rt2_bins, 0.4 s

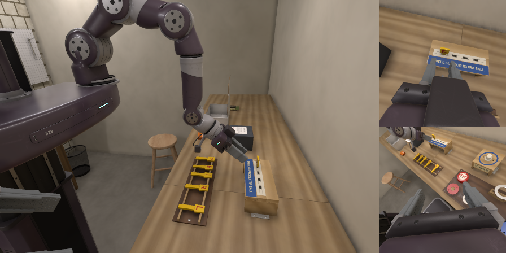R 263 -229 256, 44 65 -62, 76 -64 -13, 94. L 529 237 106, 74 6 -67, 4 -100 -4, 34. Base. Camera 503 -366 481, -23 89 -40, 97 23 -6

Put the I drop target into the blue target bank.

0 128 128 128 128 128 128 0 94 122 129 121 219 124 163 128 128 128
